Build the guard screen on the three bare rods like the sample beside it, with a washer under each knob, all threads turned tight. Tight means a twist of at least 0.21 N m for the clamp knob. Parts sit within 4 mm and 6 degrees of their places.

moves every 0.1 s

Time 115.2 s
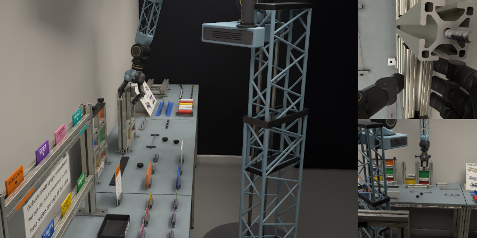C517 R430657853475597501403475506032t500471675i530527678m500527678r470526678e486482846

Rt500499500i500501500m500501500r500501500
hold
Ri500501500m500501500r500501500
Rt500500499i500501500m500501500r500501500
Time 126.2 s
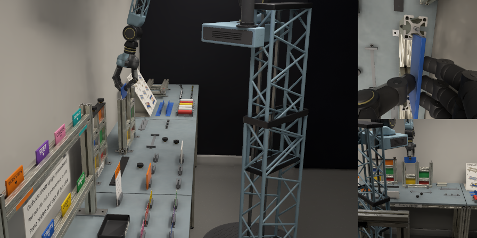C517 R427630816481598501402481504001t500487676i530512678m500511678r470510678e482455809

R501501500
hold
hold
R501508500500500501500
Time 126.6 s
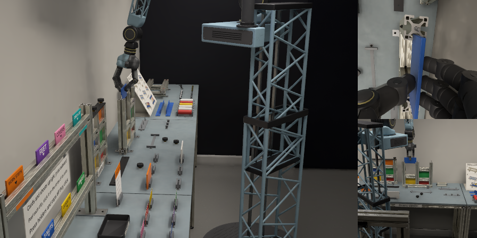C517 R427631816480598501402480504001t500487676i530512678m500511678r470510678e482455809

R501518500500500502500
R501530500500500503500
R501537500500500503500
R501541500500500504500
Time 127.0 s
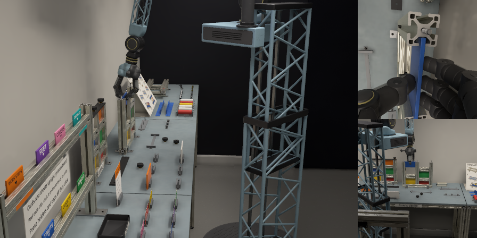C517 R428645815477597501403477504001t500487676i530512678m500511678r470510678e477465812

R501540500500500504500
R501539500500500503500
R501536500
R500528500
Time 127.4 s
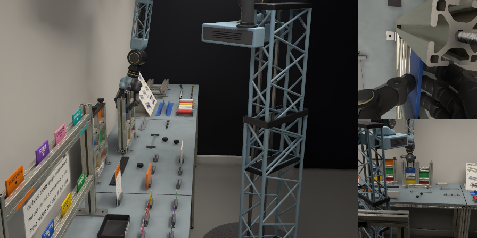C517 R428661816474597501404474504001t500487676i530512678m500511678r470510678e472480816

R500518500
R501512500
R501510500t500508496i500496498m500496498r500495498
R500507500t500503499i500499499m500498499r500498499
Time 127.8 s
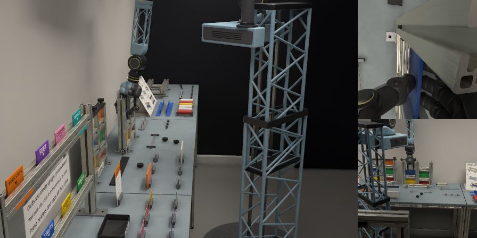C517 R428666816474596501404474504002t500486676i530512678m500511678r470510678e470486816

Rt500499500i500501500m500501500r500501500
hold
Rt500499500i500501500m500501500r500501500
R500500500t500499500i500501500m500501500r500501500
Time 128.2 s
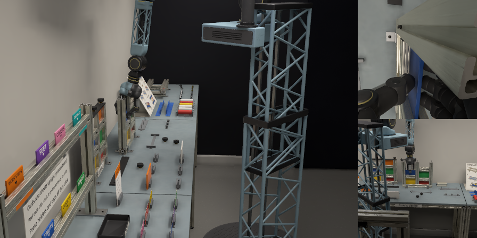C517 R428666816474596501404474504005t500485676i530514678m500513678r470512678e470487816

Rt500497500i500503500m500503500r500503500
Rt500494500i500505500m500505500r500507500
Rt500495500r500506500
Rt500497500i500502500m500503500
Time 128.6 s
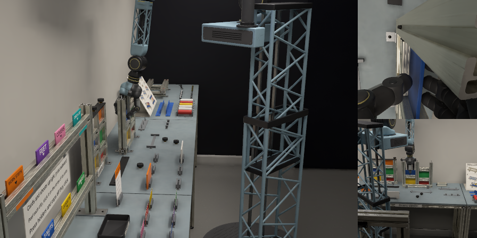C517 R428666816474596501404474504014t500480676i530518678m500517678r470518678e470487816

hold
hold
R500489500
R504479500
R521474498
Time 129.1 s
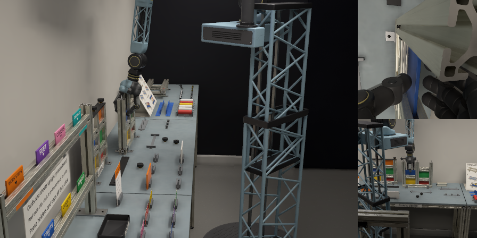C517 R428662816474596501404473504015t500479676i530518678m500518678r470519678e471482816

R541475497
R555478497
R558480499500499501500t500498500i500502500m500502500r500501500
R543474512500497502500t500495500i500505500m500505500r500505500
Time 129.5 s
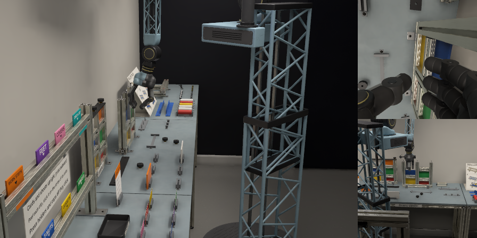C517 R449652815472596501404472503016t500479676i530519678m500518678r470519678e477471820

R524469530500496503500t500492500i500508500m500509500r500508500
R512477549500497502500t500489500i500511500m500511500r500511500
R509491561t500488500i500511500m500511500r500511500
R508501566499499500500t500489500i500511500m500510500r500510500
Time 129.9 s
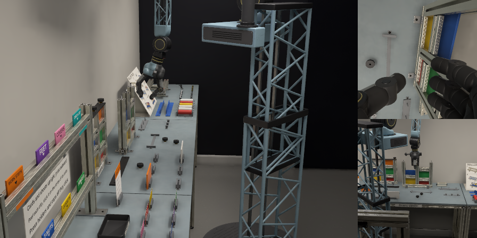C517 R456643833469595500405469499037t500469676i530529678m500530678r470530678e490462838

R507505566m500507500
R508506566
R508507565
R507507565
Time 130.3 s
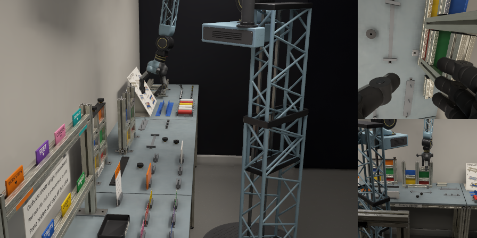C517 R459646861469595499405469499051t500462676i530537678m500536678r470536679e506467861

R506509565
R502513564
R497519561
R487526555
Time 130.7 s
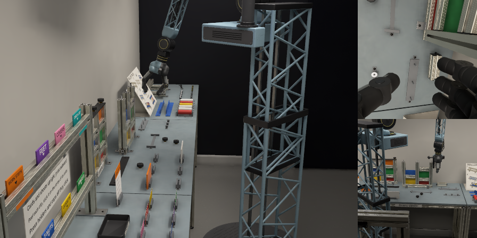C517 R459651888470595499405470499052t500462676i530537678m500536678r470536679e523478880

R478533549
R468540537
R462544526
R456546513
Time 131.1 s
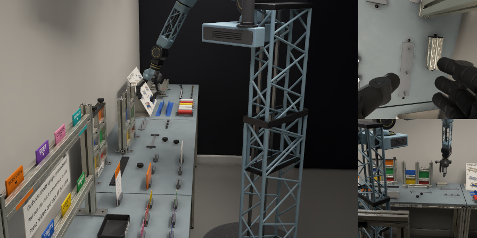C517 R447667905470595498405470499052t500462676i530537678m500536678r470536679e525503888

R454546506
R454545501
R457543500
R466534499
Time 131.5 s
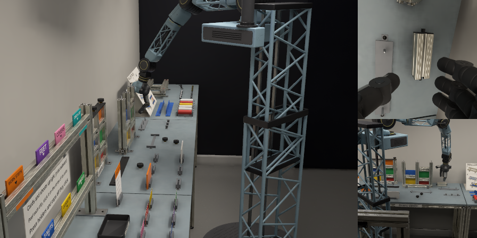C517 R429687907470595498405470499052t500462676i530537678m500536678r470536679e515529883

R477522498
R487510498
R495503498
hold
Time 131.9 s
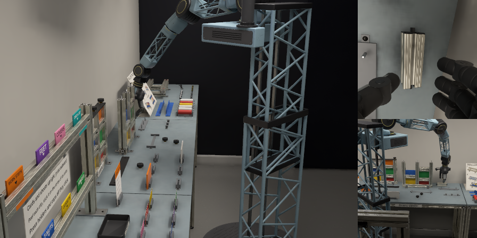C517 R422693907469595499405469499052t500462676i530537678m500536678r470536679e512538879

hold
hold
hold
R499500499
